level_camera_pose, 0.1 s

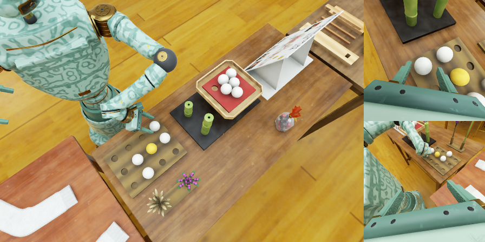R -591 616 314, 73 68 12, 19 -2 -98, 110. L -148 897 356, 65 76 0, 1 -1 -100, 63. Base. Camera 945, 0 92 38, 100 0 0
R352654328573568512519498402110 L463724339565576500501499400063 B500500500

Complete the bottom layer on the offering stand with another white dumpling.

L465729339565576500501499400063
